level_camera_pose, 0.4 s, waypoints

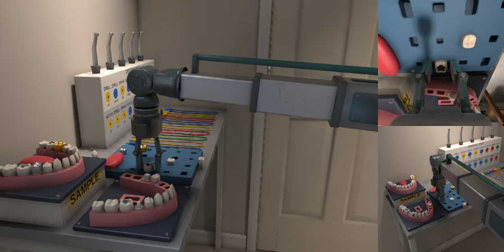R -112 349 782, 0 100 0, 98 0 -19, 39. Base. Camera 1241, 0 30 96, 100 1 0
R472587446500600500598500481039 B500500500

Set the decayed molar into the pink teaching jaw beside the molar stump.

R472588446500600500598500481024
